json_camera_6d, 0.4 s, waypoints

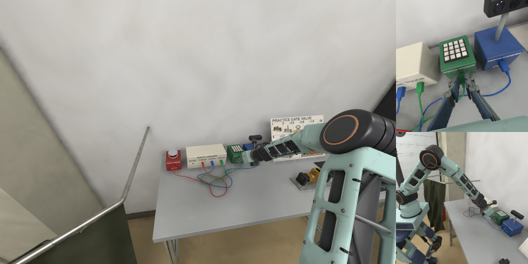R 282 181 853, -9 33 94, 99 -8 13, 16. Base. Camera 656, 0 -86 -52
{"arm": {"position": [0.282, 0.181, 0.853], "rotation": [-0.121, -0.940, 0.319, 0.988, -0.083, 0.129], "gripper": 0.016}, "base": [0.000, 0.000, 0.000]}

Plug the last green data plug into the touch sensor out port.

{"arm": {"position": [0.281, 0.174, 0.864], "rotation": [-0.120, -0.942, 0.314, 0.988, -0.084, 0.127], "gripper": 0.000}, "base": [0.000, 0.000, 0.000]}
